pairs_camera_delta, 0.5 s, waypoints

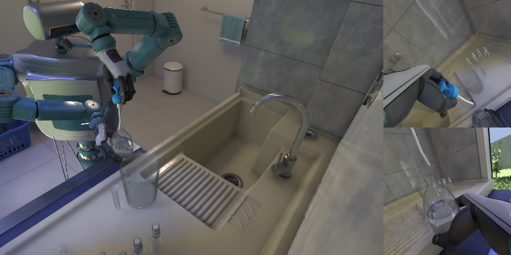R -255 88 908, 80 56 19, -17 52 -84, 71, tips 15 7 124, 20 94 126, 4 92 126. L -216 -91 723, -8 80 59, -80 -41 43, 22, tips 16 -29 124, 20 -69 125, 4 -62 124. Camera 687, 8 -80 -59

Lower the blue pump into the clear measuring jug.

R: position x=+0 y=-1 z=-1 grip=-15 thumb thumb_x=+3 thumb_y=+44 thumb_z=-10 index index_x=+0 index_y=-26 index_z=+0 middle middle_x=+1 middle_y=-22 middle_z=-3 | L: position x=+51 y=+71 z=-56 rotation rx=-2.2 ry=+16.7 rz=+12.3 grip=-16 thumb thumb_x=+2 thumb_y=-25 thumb_z=-9 index index_x=+0 index_y=+23 index_z=-8 middle middle_x=+0 middle_y=+5 middle_z=-1
